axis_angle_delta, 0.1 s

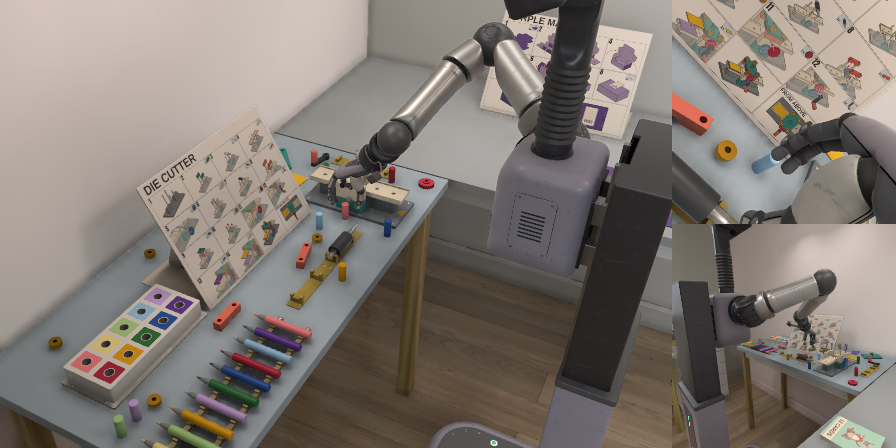R 479 -86 110, 0 7 -100, 100 1 0, 43, tips 12 12 105, 20 68 106, 5 67 106, -8 34 55. Base. Camera -120 1081 1007, 38 -71 -59, -88 -47 0

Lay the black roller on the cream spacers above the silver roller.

position: -1.0 2.5 -1.8; rotation: -1.00 -0.08 0.00 3.8; gripper: 3.3; thumb: 0.1 0.8 -0.1; index: 0.0 -0.5 -0.1; middle: 0.0 -0.5 -0.1; ring: 0.0 0.0 -0.1
base: 0.0 0.0 0.0
